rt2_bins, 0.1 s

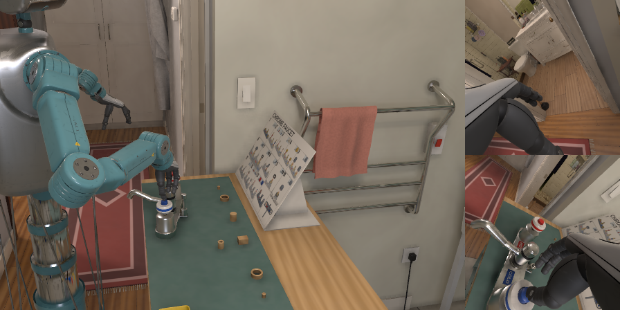R 305 -275 137, -1 0 -100, 78 63 -1, 32, tips 15 23 124, 24 71 125, 6 71 125. L 371 335 162, 0 0 -100, -98 -20 0, 96, tips 15 12 123, 21 -106 124, 4 -106 125. Base. Camera -210 -1383 780, 52 76 -39, 83 -55 2

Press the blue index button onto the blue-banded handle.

0 128 128 124 128 128 128 169 128 128 128 128 128 128 128 128 128 128 128 128 128 128 128 0 128 128 128 128 128 128 128 128 128 128 128 128
